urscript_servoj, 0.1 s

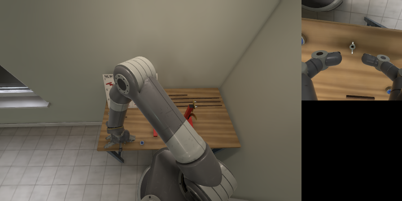R joints -52 55 17 116 -60 20 3, 228 415 53, 0 0 -100, -30 95 0, 35, tips 0 -30 158, 30 124 157, 0 28 160, -30 119 162. Torso joints 974. Base. Camera 9 172 980, 54 12 -83, 22 -98 0
servoj([-0.9068, 0.9668, 0.3011, 2.0202, -1.0437, 0.3456, 0.0527])
rq_move(196)
set_thumb([0.000, -0.030, 0.158])
set_index([0.030, 0.124, 0.157])
set_middle([0.000, 0.028, 0.160])
set_ring([-0.030, 0.119, 0.162])
set_torso([0.974])
set_base([0.000, 0.000, 0.0000])

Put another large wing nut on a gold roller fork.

servoj([-0.9249, 0.9785, 0.2836, 2.0134, -1.0502, 0.3311, 0.0692])
rq_move(200)
set_thumb([0.000, -0.027, 0.158])
set_middle([0.000, 0.026, 0.160])
set_ring([-0.030, 0.124, 0.157])
